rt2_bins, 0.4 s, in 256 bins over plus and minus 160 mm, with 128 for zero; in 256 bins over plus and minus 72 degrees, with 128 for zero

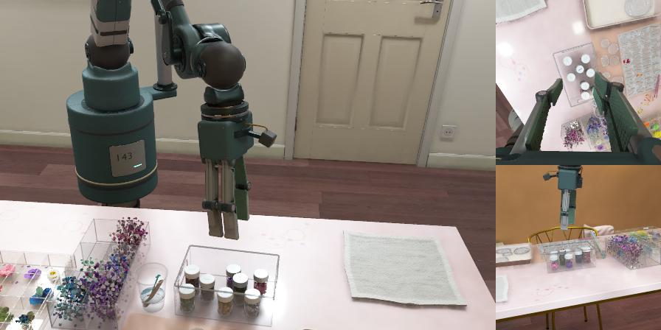R 918 -60 944, 19 -1 -98, 53 -84 12, 74. Camera 1634 -505 1524, -73 49 -48, 54 84 3

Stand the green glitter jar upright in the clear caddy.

0 106 130 141 127 114 128 121
